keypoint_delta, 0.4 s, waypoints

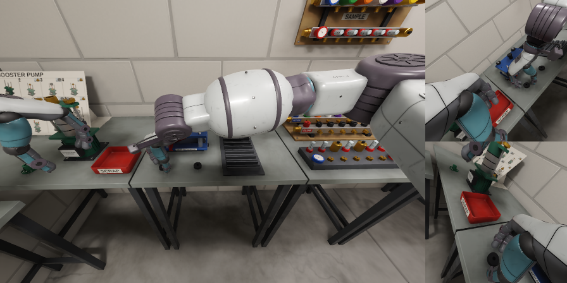R -184 379 363, 0 100 -1, -66 0 75, 41, tips 21 27 153, 34 89 154, 9 89 154. L -354 230 256, 0 100 1, -27 1 -96, 60, tips 21 -18 153, 30 -98 154, 5 -98 154. Base. Head -1 37. Camera 1228, 0 61 79, 100 0 0

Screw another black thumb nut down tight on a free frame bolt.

R500508499492499510508499491t500506500i500494500m500492500 L500500500498500495501500504t500500500i500499500m500500500 B500500500 E500500
